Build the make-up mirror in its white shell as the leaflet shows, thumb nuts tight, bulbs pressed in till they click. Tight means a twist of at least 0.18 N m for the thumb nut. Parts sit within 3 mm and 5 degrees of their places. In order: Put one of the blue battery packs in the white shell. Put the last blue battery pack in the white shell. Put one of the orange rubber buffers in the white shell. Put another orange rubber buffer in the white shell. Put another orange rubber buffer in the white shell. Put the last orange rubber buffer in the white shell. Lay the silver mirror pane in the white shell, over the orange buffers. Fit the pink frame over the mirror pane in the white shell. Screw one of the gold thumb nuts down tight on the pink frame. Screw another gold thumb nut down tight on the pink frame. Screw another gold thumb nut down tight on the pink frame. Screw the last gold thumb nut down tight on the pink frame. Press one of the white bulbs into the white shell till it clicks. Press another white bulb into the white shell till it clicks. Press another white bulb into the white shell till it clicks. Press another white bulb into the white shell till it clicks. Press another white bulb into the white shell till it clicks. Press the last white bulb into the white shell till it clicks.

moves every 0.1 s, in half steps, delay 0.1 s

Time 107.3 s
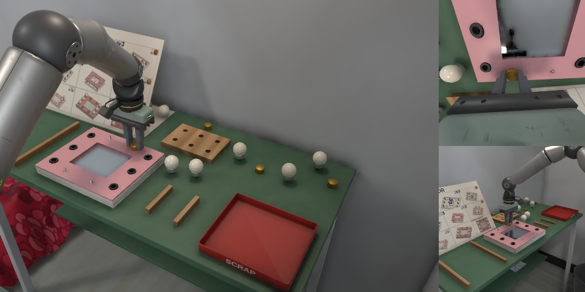C536 R446666480500600500421500562025e432561403

R497500497500608500500
R497500497500606500500
R496500499500606502500
R496500499500606502500
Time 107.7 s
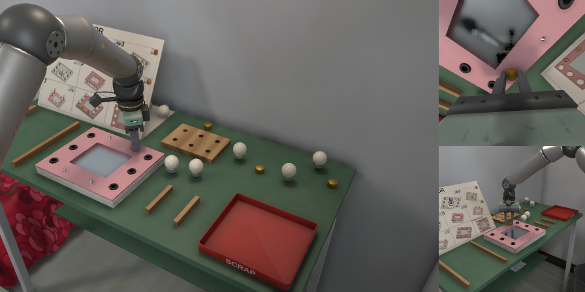C536 R446666479500600500492500600025e425560405

R496500499500600500500
R496500501500562500500e487498505
hold
hold
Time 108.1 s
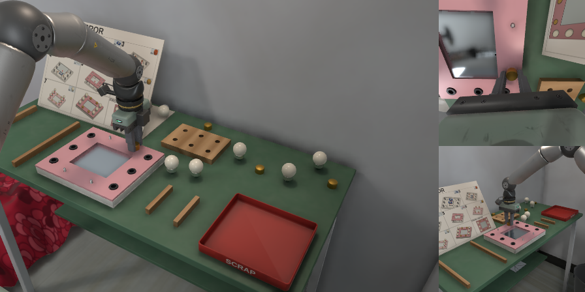C536 R446666479500600500539500592024e421559407

hold
R496500501500514500500
R496500501500526500500
R496500501500530502500
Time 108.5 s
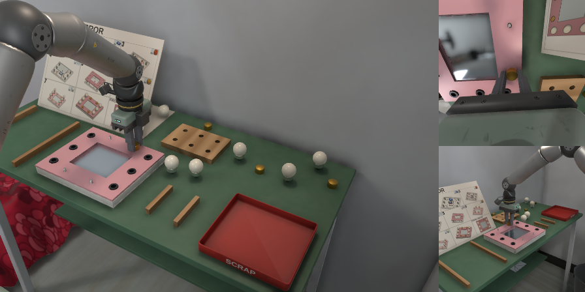C536 R446666479501600500549500587024e420559407

R496500501500530502500
R496500501500530500500
R496500501500530500500
R498500502500530500500
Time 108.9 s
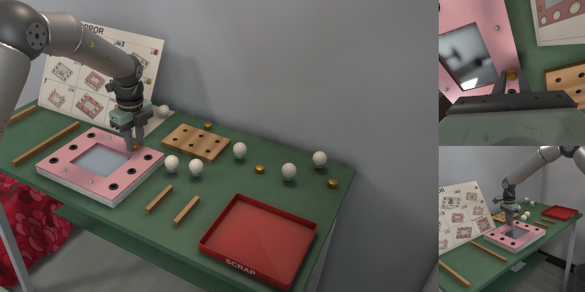C536 R446666479501600500568500574024e418559408

R498500502500530500500
R498500502500532500500
R498500502502532500500
R498500502500532500500
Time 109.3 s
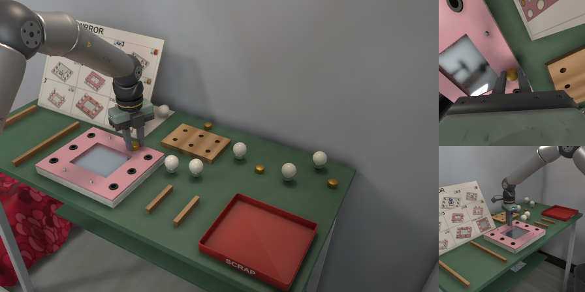C536 R446666479501600500583499556024e416559409

R498500502500530500500
R498500502500522500500
R498500500500514500500
R500500500500496500500
